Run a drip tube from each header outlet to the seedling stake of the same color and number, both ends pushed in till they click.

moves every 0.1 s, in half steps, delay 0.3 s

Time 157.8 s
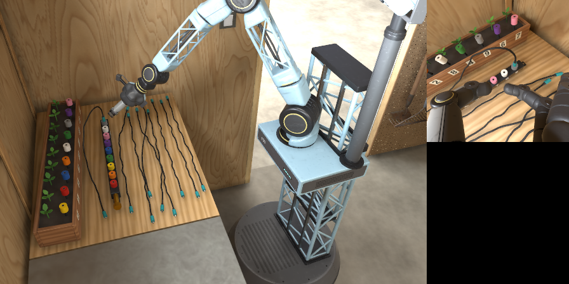C541 R399754591432573507532520593021t500477658i530624657m500521660r470625657e527621582

R500510435484508485500e482504438
R501510436485508484500e483506443
R501510439488508484500
R500510435488508484500
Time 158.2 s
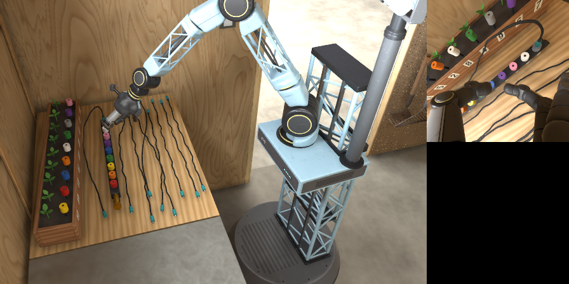C541 R399759575442582496540532586021t500477658i530624657m500521660r470625657e522622569

R500508429489510483500
R501506426488512481500
R501506418490512480500
R503506408490514477500
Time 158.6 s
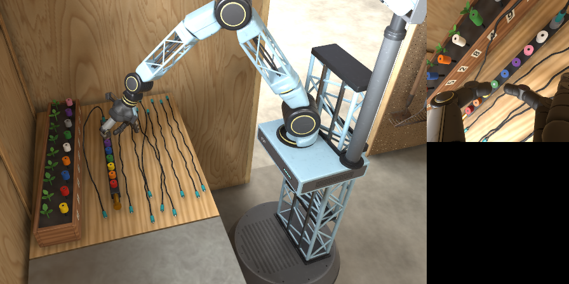C541 R399761559453588491550535579021t500477658i530624657m500521660r470625657e518624553

R502506398490516474500
R505508390491518473500
R506508388493520474500
R509510386494522473500
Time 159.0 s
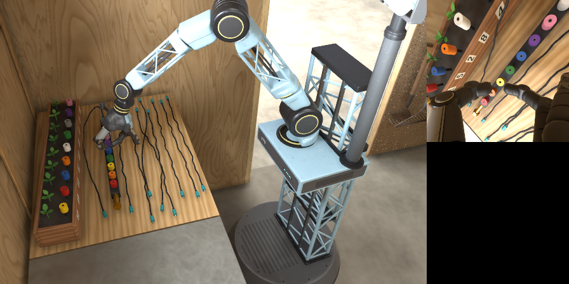C541 R400763541466593487563533570021t500477658i530624657m500521660r470625657e514628538

R509510386496522471500
R508512387497522473500
R508514387498522472500
R509520391498524472500
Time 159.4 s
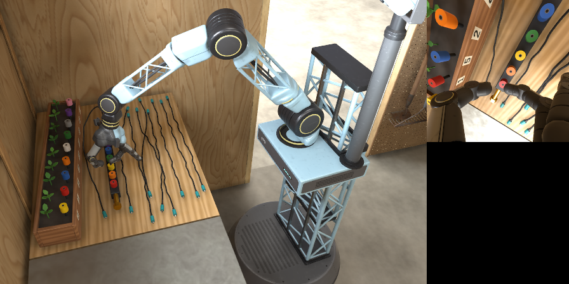C541 R402765517483598486578522558021t500477658i530624657m500521660r470625657e511635522

R507528401500524473500
R508536428501518480500
R505542455501510486500
R502536479499504493500
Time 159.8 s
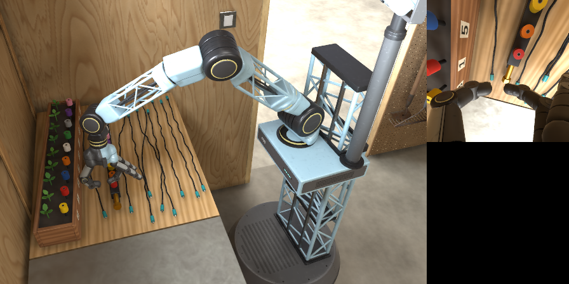C541 R404768494501599487590505543021t500477658i530624657m500521660r470625657e505647509

R500526494
R501512499
hold
R500500500500500500500
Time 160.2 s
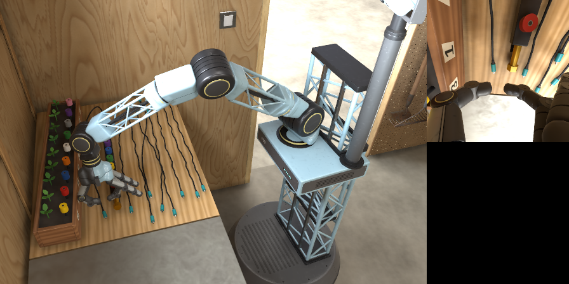C541 R405776485509599488593496536021t500477658i530624657m500521660r470625657e501653505

hold
R499500501
R496512498503506500500
R494526497508514500500
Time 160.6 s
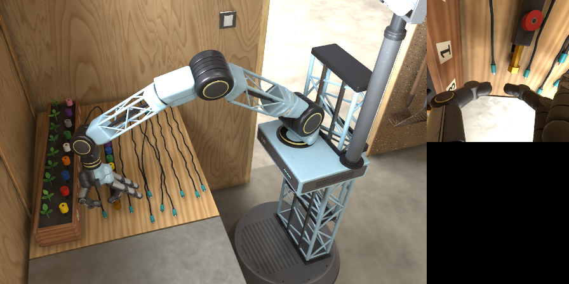C541 R406777485509599488593496536021t500477658i530624657m500521660r470625657e501653505

R493534495511522501500
R492538497514528501500
R492546500511522501500e498542453
R493552498507510502500e495542462
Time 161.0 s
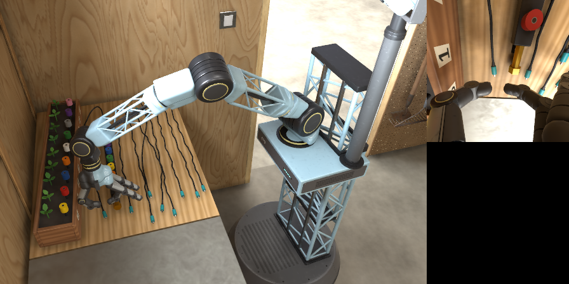C541 R405781485508599491595495530021t500477658i530624657m500521660r470625657e501657501

R496548498
R499536501
R499524501500500500500
R499516499
